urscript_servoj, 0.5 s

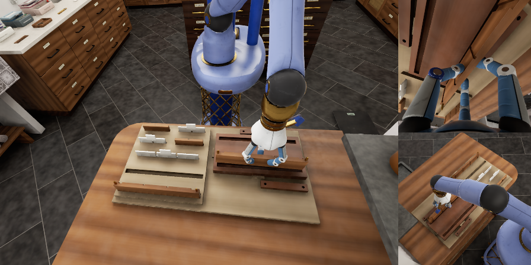R joints -37 44 -27 89 22 52 3, 555 157 97, 1 -3 -100, 100 0 1, 31, tips 0 -9 146, 26 16 146, -27 16 147. Torso joints 580. Base. Camera 884 56 610, -62 -14 -77, -13 99 -8
servoj([-0.6458, 0.7718, -0.4772, 1.5576, 0.3765, 0.9066, 0.0547])
rq_move(199)
set_thumb([0.000, -0.009, 0.146])
set_index([0.026, 0.016, 0.146])
set_middle([-0.027, 0.016, 0.147])
set_torso([0.580])
set_base([0.000, 0.000, 0.0000])

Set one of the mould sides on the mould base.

servoj([-0.6535, 0.7637, -0.4753, 1.5809, 0.3784, 0.8738, 0.0517])
rq_move(225)
set_thumb([0.000, 0.003, 0.140])
set_index([0.025, 0.009, 0.145])
set_middle([-0.025, 0.007, 0.145])
set_base([0.000, 0.000, 0.0001])
